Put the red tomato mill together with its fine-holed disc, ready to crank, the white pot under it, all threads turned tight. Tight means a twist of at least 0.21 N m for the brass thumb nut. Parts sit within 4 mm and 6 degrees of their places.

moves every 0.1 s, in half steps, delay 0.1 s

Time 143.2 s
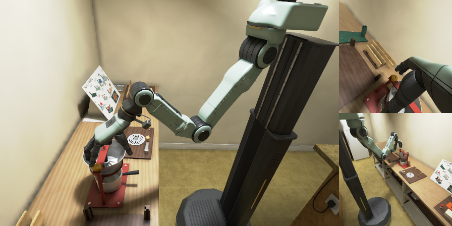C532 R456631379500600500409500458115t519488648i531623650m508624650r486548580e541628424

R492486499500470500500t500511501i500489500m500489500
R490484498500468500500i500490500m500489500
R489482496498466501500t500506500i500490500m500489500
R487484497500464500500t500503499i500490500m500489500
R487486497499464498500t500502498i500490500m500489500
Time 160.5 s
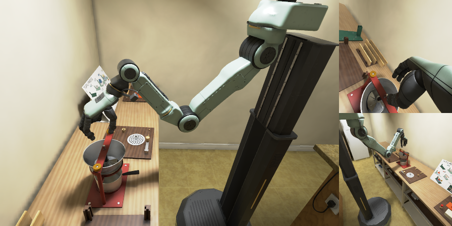C532 R443619394500600501414500449051t519521648i531591650m509591650r487548579e528619430

R501510458500466500500
R501514458500464500500
R501516458499464498500
R501518460499464498500
R501522463500466500500
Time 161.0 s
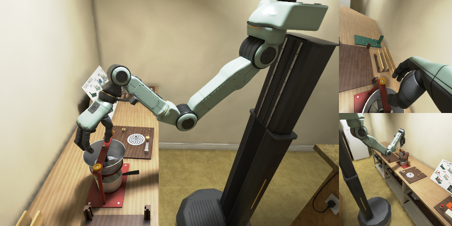C532 R444623383501600501437501423051t519521648i531591650m509591650r487548579e525616428

R502530467498470501500
R501538473498476501500
R502540483500486500500
R501536492
R500522497
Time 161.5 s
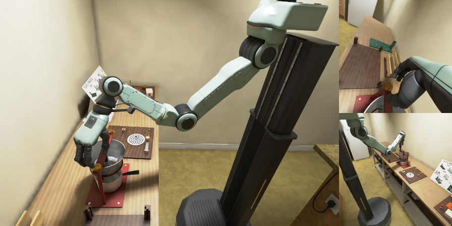C532 R444632376500600501452501412051t519521648i531591650m509591650r487548579e526616427

hold
hold
R499516498497500500500t500502500i500499500m500499500
R499530496497498500500t500505500i500496500m500495500
R499534496
